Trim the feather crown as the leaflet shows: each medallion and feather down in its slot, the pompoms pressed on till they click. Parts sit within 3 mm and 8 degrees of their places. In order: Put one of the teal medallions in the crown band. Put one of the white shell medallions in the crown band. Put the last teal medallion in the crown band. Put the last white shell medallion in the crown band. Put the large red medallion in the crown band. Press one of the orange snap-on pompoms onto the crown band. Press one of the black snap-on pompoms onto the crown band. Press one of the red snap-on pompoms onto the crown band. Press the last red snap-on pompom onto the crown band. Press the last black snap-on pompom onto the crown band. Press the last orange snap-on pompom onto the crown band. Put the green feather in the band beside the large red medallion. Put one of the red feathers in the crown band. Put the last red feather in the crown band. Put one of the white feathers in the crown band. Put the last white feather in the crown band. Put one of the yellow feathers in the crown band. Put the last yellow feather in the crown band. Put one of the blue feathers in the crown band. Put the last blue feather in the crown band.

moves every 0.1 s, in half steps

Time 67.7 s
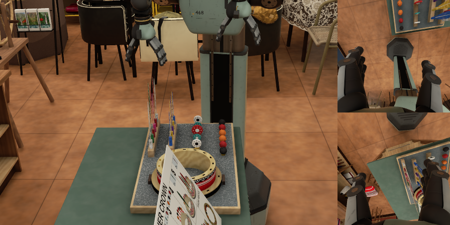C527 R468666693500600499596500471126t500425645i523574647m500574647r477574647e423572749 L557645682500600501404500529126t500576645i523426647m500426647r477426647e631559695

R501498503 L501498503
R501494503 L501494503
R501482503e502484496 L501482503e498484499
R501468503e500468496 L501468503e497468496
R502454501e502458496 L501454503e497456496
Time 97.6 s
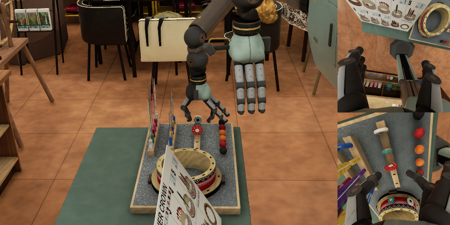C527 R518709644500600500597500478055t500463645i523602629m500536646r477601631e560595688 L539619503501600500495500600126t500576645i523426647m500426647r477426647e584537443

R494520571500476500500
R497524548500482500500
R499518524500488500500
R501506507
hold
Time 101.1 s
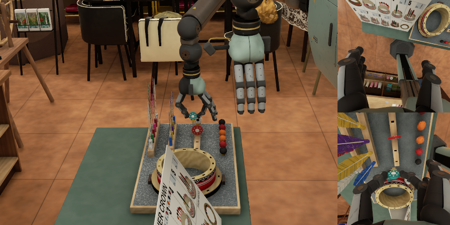C527 R511695622500600500599500488024t500478644i523578645m500520646r477577645e549590679 L539619503501600500495500600126t500576645i523426647m500426647r477426647e584536443

R484498392500502500500
R481496393500502500500
R482498391500504500500e442504413
R484498392e449504408
R484496392e454504406
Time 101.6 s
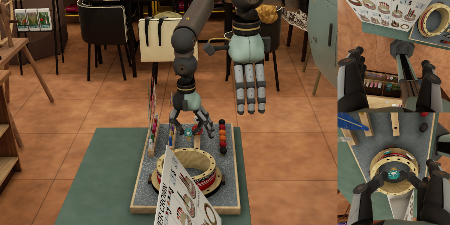C527 R506695592500600500599500486024t500478644i523578645m500520646r477577645e533592656 L539619503501600500495500600126t500576645i523426647m500426647r477426647e584537443

R483496394499502502500
R483498394499504502500
R483498394e472490389 Le496500503
R484498401500502500500e479484394
R485500411e488498406
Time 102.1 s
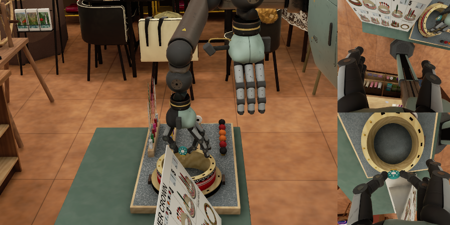C527 R501694564500600500599500484024t500478644i523578645m500520646r477577645e525591628 L539619502501600500495500600126t500576645i523426647m500426647r477426647e584536443

R490510429499502502500
R491522443499502502500
R494536459
R495550470
R498552483499502502500
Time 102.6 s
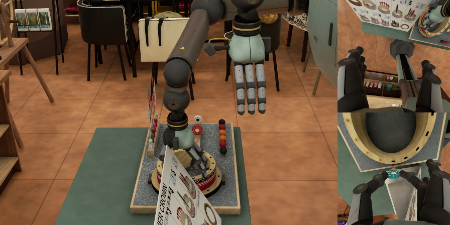C527 R498704551500600500598500483024t500478644i523578645m500520646r477577645e525597611 L539619502501600500495500600126t500576645i523426647m500426647r477426647e584536443

R501544494
R502524501
hold
hold
hold
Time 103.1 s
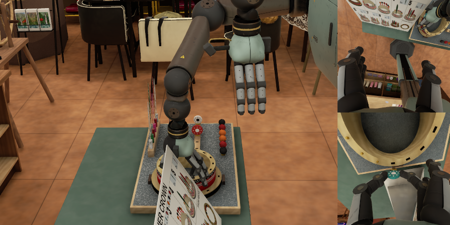C527 R498709550499600500598501482024t500478644i523578645m500520646r477577645e526601609 L539619502501600500495500600126t500576645i523426647m500426647r477426647e584536443

hold
R503498504
hold
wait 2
R502514505
R503528508499500502500
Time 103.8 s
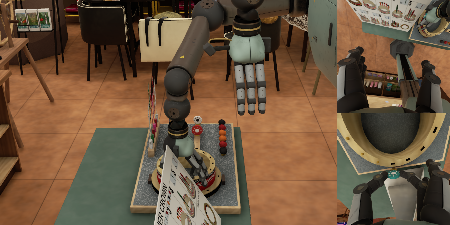C527 R498710551499600500598501482024t500478644i523578645m500520646r477577645e526602609 L539619502501600500495500600126t500576645i523426647m500426647r477426647e584536443

R503530506
R503524504499498502500
R502518501
R502512501499500502500
R504508502
